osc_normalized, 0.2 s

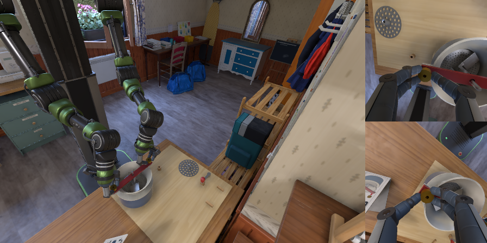R 637 -152 978, -8 7 -99, -70 71 11, 16, tips 0 -17 144, 12 16 146, -12 16 146. L 615 40 977, -2 13 -99, 17 -98 -13, 15, tips 0 16 143, 12 -16 146, -12 -16 145. Base. Camera 1083 -253 1654, -53 58 -62, 70 71 7

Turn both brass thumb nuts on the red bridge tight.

[-0.002, -0.001, -0.001, -0.002, -0.007, -0.569, 0.98, 0.000, 0.000, 0.000, 0.000, 0.000, 0.000, 0.000, 0.000, 0.000, -0.007, 0.005, 0.000, 0.005, 0.003, -0.700, 0.99, 0.000, 0.000, 0.000, 0.000, 0.000, 0.000, 0.000, 0.000, 0.000, 0.000, 0.000, 0.000]
